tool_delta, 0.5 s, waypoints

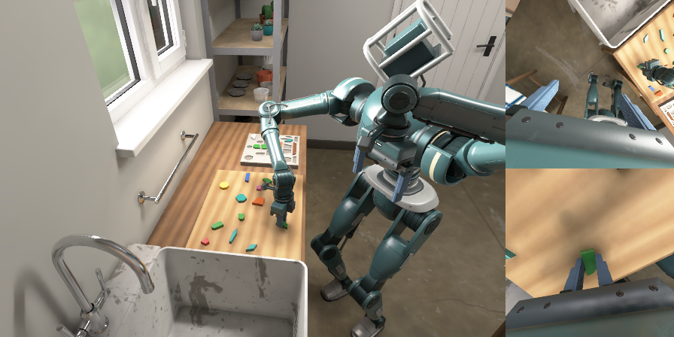R 90 855 839, 0 100 0, 48 0 88, 22. L 271 436 551, 0 100 0, -44 0 90, 110. Base. Camera 887, -2 58 81, 100 3 0

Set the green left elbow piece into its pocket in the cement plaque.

R521534459500500512478 L500500500
